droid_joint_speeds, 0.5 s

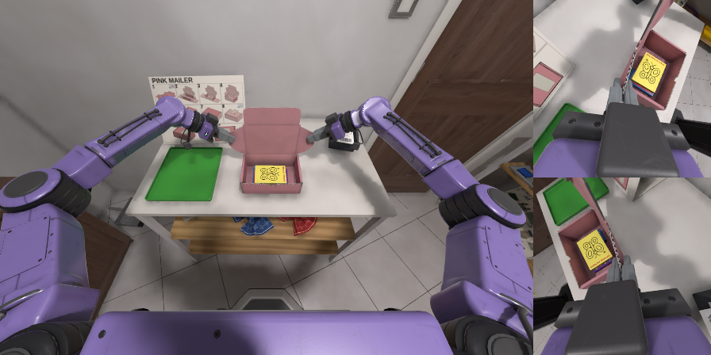R joints 79 45 107 71 -42 -74 -28, 660 -172 172, 25 71 -66, 92 -38 -6, 7. L joints 90 42 88 70 -33 -65 -34, 662 136 169, 23 -71 -66, -93 -36 7, 7. Torso joints 702. Base. Head 0 52. Camera 125 0 611, 61 0 -79, 0 -100 0

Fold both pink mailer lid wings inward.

[0.19, 0.33, -0.34, 0.91, -1.28, 0.71, 1.57, 0.94, 0.52, 0.20, -0.62, 0.89, -1.44, 0.87, 1.79, 0.96, 0.004, 0.000, 0.000, 0.000, 0.00, 0.00]
